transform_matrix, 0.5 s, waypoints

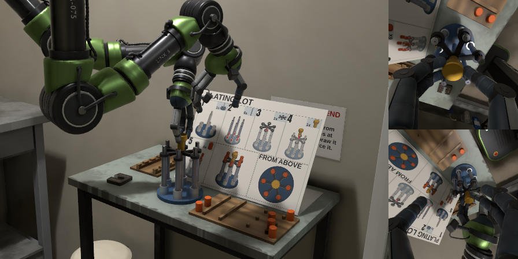R 444 -302 1139, 15 22 -96, -85 53 -1, 85, tips 0 -51 146, 12 51 147, -12 51 146. L 471 -168 1022, 3 1 -100, -95 -32 -3, 25, tips 0 23 144, 12 -19 146, -12 -20 146. Camera -467 -916 1389, 77 58 -28, 61 -80 3
right matrix: -0.512 -0.846 0.149 0.444 -0.818 0.533 0.217 -0.302 -0.263 -0.010 -0.965 1.139; gripper: 0.085; thumb: 0.000 -0.051 0.146; index: 0.012 0.051 0.147; middle: -0.012 0.051 0.146
left matrix: 0.323 -0.946 0.030 0.471 -0.946 -0.323 0.013 -0.168 -0.002 -0.032 -0.999 1.022; gripper: 0.025; thumb: 0.000 0.023 0.144; index: 0.012 -0.019 0.146; middle: -0.012 -0.020 0.146

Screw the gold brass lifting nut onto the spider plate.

right matrix: -0.512 -0.846 0.149 0.444 -0.818 0.533 0.216 -0.302 -0.262 -0.011 -0.965 1.139; thumb: 0.000 -0.052 0.146; index: 0.012 0.052 0.147
left matrix: 0.763 -0.646 0.016 0.470 -0.646 -0.763 0.029 -0.169 -0.007 -0.033 -0.999 1.023; gripper: 0.027; thumb: 0.000 0.024 0.145; index: 0.012 -0.022 0.146; middle: -0.012 -0.022 0.146
